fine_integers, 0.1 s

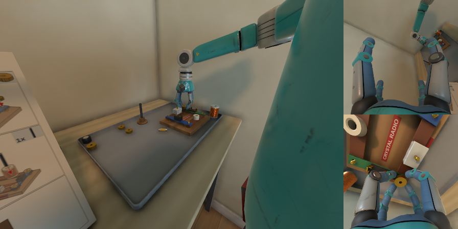R 425 -538 55, 1 0 -100, 93 -36 1, 31, tips 0 -22 123, 22 0 123, 0 22 123, -22 0 123. L 339 -20 424, 28 -96 -7, -92 -25 -29, 126, tips 0 73 123, 73 0 123, 0 -73 123, -73 0 123. Base. Head -51 24. Camera 134 -72 249, 57 -71 -41, -78 -62 0
42491,-53797,5513,25895,17716,99,3104,0,-2207,12266,2209,0,12301,0,2237,12304,-2217,0,12327,33879,-1961,42441,13457,-13690,15741,12610,0,7273,12311,7281,0,12307,0,-7280,12308,-7281,0,12308,0,0,0,-8984,4181

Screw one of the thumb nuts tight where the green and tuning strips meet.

42554,-53772,5591,25943,17669,88,2728,0,-1907,12266,1809,0,12301,0,1837,12304,-1817,0,12327,33878,-1959,42437,13452,-13695,15749,12610,0,7274,12311,7281,0,12307,0,-7282,12307,-7282,0,12307,-7,-2,0,-8963,4165
